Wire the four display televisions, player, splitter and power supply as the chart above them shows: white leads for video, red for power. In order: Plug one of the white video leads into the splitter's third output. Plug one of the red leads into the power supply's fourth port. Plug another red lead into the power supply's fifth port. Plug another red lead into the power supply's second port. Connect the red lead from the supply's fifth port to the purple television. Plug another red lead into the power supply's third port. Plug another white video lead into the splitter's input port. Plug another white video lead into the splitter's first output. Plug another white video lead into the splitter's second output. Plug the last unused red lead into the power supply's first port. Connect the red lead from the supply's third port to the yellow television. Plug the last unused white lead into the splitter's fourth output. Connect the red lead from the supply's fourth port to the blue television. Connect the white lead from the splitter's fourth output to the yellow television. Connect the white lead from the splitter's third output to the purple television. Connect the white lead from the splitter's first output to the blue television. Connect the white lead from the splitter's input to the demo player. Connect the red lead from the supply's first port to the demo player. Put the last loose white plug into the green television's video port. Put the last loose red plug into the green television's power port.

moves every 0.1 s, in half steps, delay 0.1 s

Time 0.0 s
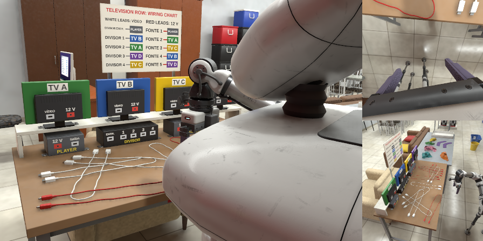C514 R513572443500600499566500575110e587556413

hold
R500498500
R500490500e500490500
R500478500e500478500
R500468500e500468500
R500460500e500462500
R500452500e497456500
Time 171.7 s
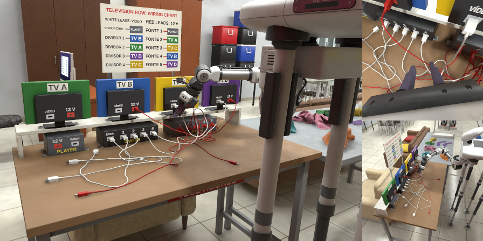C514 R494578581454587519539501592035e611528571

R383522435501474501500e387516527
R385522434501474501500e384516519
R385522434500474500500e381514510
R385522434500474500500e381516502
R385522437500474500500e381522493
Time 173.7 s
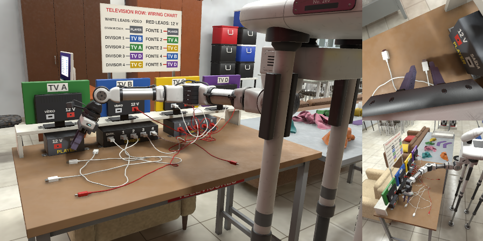C514 R397596526454587482464500593035e513545550

hold
R499518501
R500536503
R500548503500502500500e500520497
R500548503501504501500e499514499
R499544501
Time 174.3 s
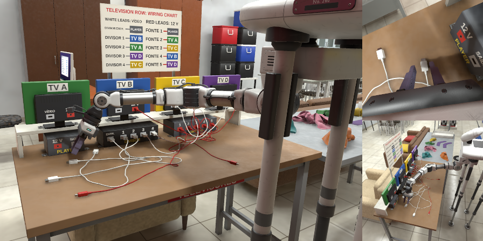C514 R397603526454587482464500593035e514548549

R501540501
R501530501
R500522500500500500465
R500512500
hold
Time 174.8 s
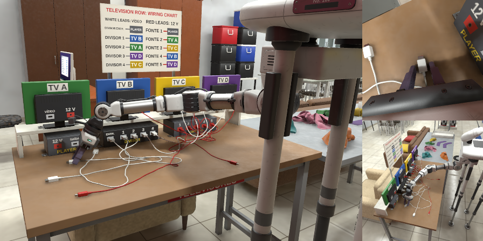C514 R397612527453586483466500594035e514553549

hold
hold
hold
hold
hold
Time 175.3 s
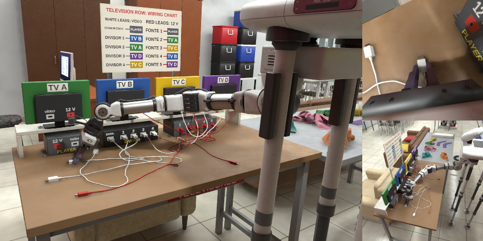C514 R397612526453586482465500594020e514553549

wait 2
R499484504501502499500
R503460506501504499500
R515428510500514500500e515452524
R535414522500530500500
R562418540500552500500
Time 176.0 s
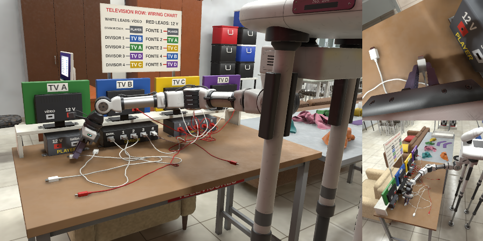C514 R398604528452587485470500595020e515548551

R587434555499570499500
R597438562497580500500e570428549
R600440562497584500500e562426535
R601440563499584499500e554432523
R600442565499582499500e545438515
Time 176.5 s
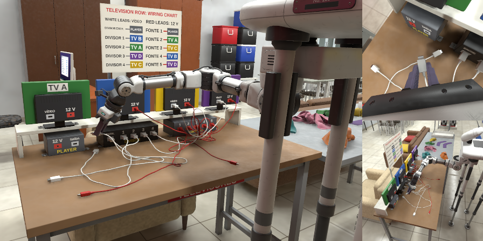C514 R421585542453587516533500595020e532529564

R587448574499578499500e535448507
R567456583500570497500e525462503
R529474587500550497500e507484499
R495490581500528500500e494500497
R482502559500512500500
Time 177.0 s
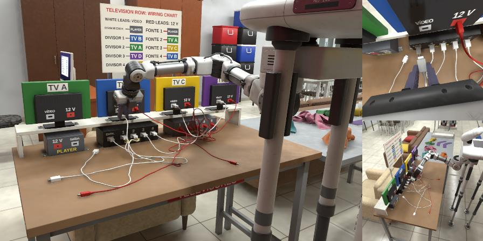C514 R440573562472587541583500556020e541518567

R483502537
R491502517
R497500506
hold
hold
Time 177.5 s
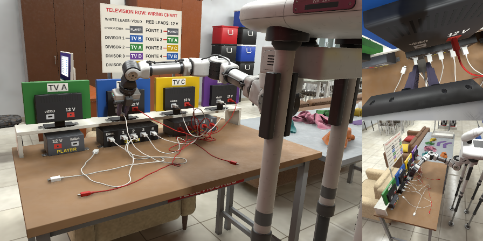C514 R437573571475587542586500552020e539520566

R498494510
R497490517
R496490518
R496494516501500499500
R496498513
R494500511
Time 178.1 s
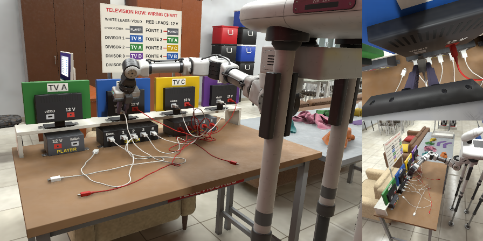C514 R436572574475587542586500552020e539519566

R494500511
R493500513
R491500514
R490500515
R489500520
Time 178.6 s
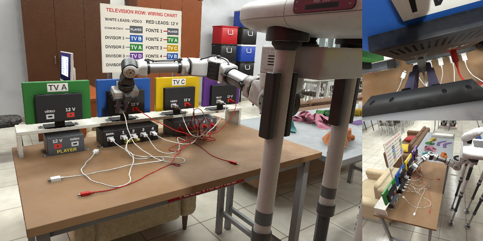C514 R434571577475587542586499552020e538520566

R487502521e493494496
Re499498499
hold
R496500507
R500500500
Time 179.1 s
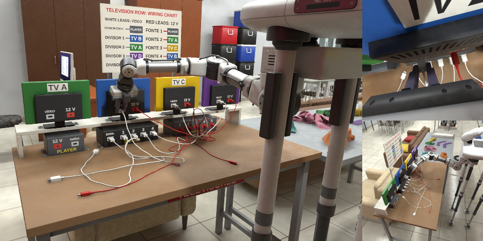C514 R434571578476588542586499552020e537520565

hold
R500500500
hold
hold
R500500500500500500515
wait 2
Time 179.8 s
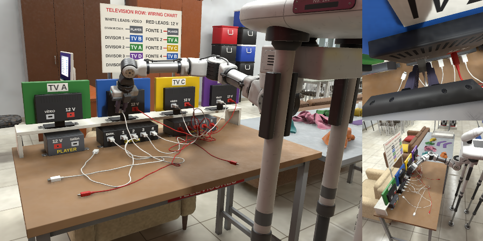C514 R434571578475587543586499552020e538520566

hold
hold
hold
R504494493
R511480480499500501500
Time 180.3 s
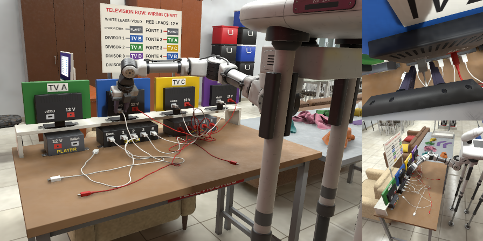C514 R434571578475587543586499552035e538520566

R522470462e518472502
R533466445
R545476425
R552492410e524478504
R557502402500500500500e521478502
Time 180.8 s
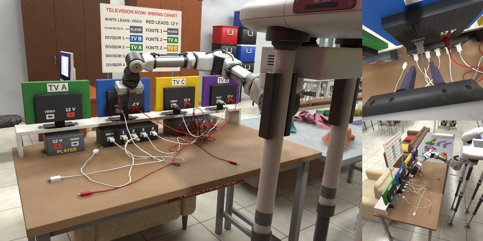C514 R442565564474587542586500552035e542514566

R559504400e516478499
R555506410500502500500e506486497
R543504424e500490497
R533504442e499490496
R522504462
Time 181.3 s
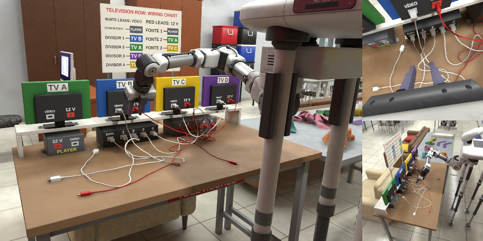C514 R456566541474586544586500551035e546510566

R513502479
hold
hold
hold
B500502500
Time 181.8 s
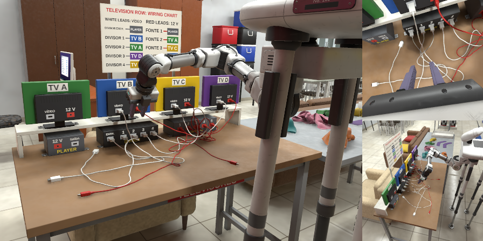C514 R459566537475586543586500551035e545509566

B500507500
R499500499 B500515500
B500523500
B499529500
B499534500
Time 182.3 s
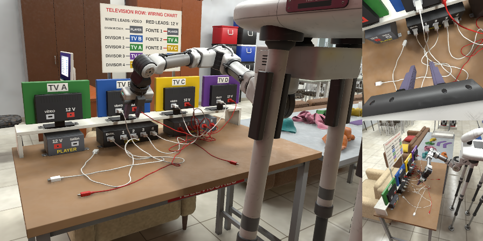C514 R453566533475587543586500551035e541509563

B499537500
B499539500
B499539500
B499537499
B499533499
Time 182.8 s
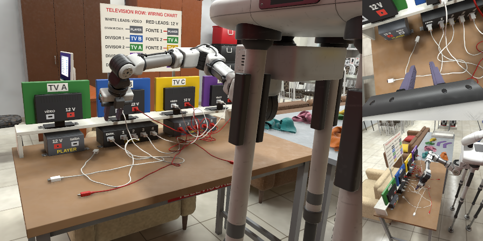C514 R435566522475587543586499551035e524509552

B499528500
B499522500
B500515500
B500507500
hold
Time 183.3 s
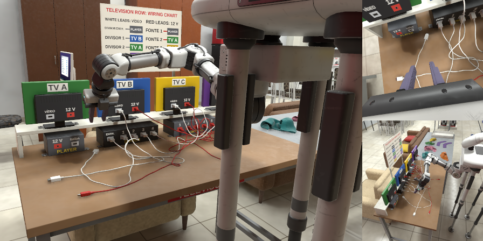C514 R425566515475587543586499551035e512509544

hold
hold
hold
R494512514500506500500
R491524531500512500500
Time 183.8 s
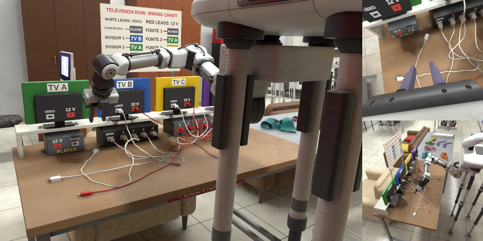C514 R425567516475587543586500551035e512509544

R485540551500518500500
R481552563500522500500e489530506
R478562575500526500500e483532503
R474568582500530500500e479538501
R474570585500532500500e475544500
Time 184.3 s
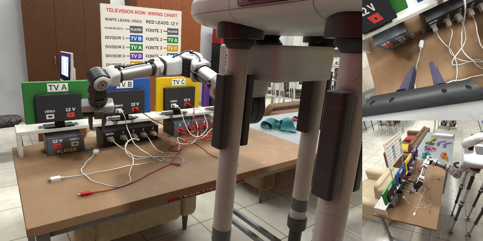C514 R420579532485587547595499532035e509515545

R474568582500530500500e472544497
R478558569501526501500
R484546555501520501500
R490530538501514501500
R493518524501508501500
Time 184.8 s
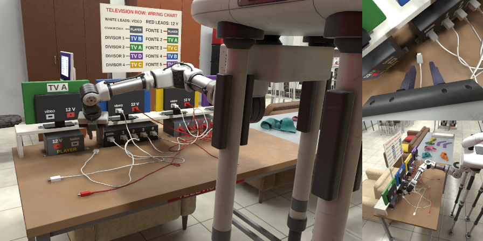C514 R414595550496587550600500509035e502527544

R496510510500504500500
hold
hold
hold
R496516507499502501500
R490534513500504503500
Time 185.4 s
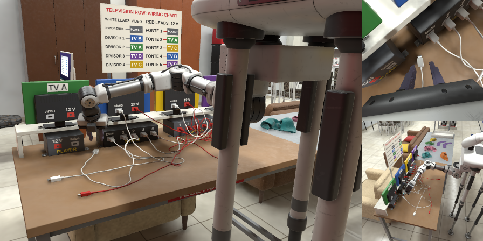C514 R414596552497587550600500506035e501529544

R487546515501504501500e485520493
R489550514500504500500
R491544511500504500500
R496538507
R500530503
